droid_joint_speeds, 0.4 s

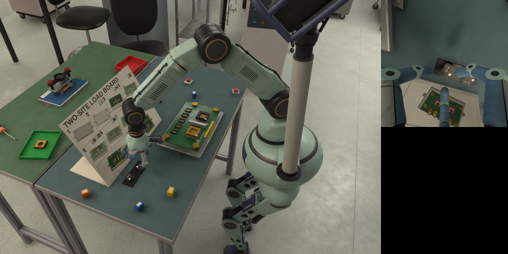R joints -26 34 94 -5 46 -38, 466 235 50, 0 0 -100, 38 92 -1, 48, tips 0 -34 136, 26 15 133, -27 16 133. Torso joints 275. Base. Camera 106 986 987, 15 -71 -68, -98 -21 1

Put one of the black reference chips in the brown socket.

[0.00, 0.01, 0.00, 0.00, -0.01, 0.00, 0.69, 0.000, 0.000, -0.004, 0.001, 0.000, 0.001, 0.001, -0.002, 0.000, 0.000, 0.000, 0.000, 0.000]
